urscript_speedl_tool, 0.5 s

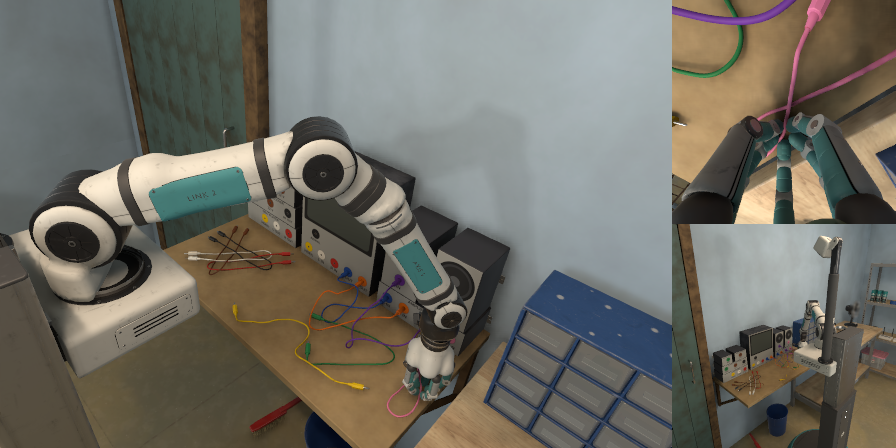R 251 836 621, 0 100 0, 69 0 -72, 14, tips 0 -14 147, 16 -5 147, 9 11 147, -9 13 148, -14 -4 148. Base. Camera 853, 4 55 83, 100 -7 0

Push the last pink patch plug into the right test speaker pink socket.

speedl(in_tool([0.000, 0.000, 0.000, 0.00, 0.00, 0.00]), a=5)
rq_move(255)
set_thumb([0.000, 0.015, 0.000])
set_index([-0.001, 0.002, -0.001])
set_middle([-0.012, -0.014, 0.003])
set_ring([0.007, -0.009, 0.002])
set_little([0.019, 0.005, 0.001])
set_base([0.000, 0.000, 0.000])
